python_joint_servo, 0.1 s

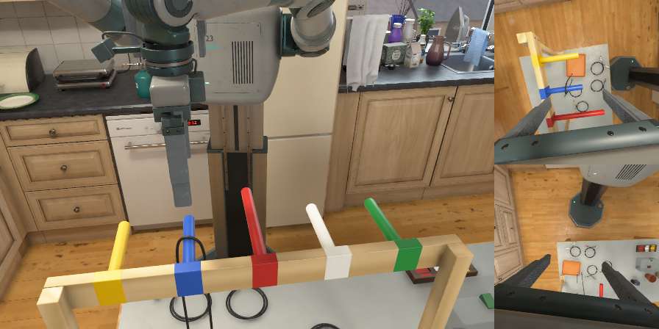R joints 128 30 -86 111 -51 98 -94, 432 -96 1446, 0 0 -100, 0 100 0, 128. L joints 117 -4 -119 46 -50 89 -38, 730 -23 1332, 0 1 -100, -98 -18 0, 128. Torso joints 882. Camera 1237 106 1657, -85 -4 -52, -4 100 -1
right.servo_j([2.230, 0.517, -1.494, 1.939, -0.887, 1.715, -1.643])
right.gripper.move(0.128)
left.servo_j([2.046, -0.062, -2.083, 0.803, -0.873, 1.553, -0.656])
left.gripper.move(0.128)
torso.move(0.882)

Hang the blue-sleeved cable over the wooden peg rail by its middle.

right.servo_j([2.229, 0.516, -1.495, 1.936, -0.888, 1.716, -1.645])
left.servo_j([2.071, -0.048, -2.073, 0.853, -0.864, 1.553, -0.627])
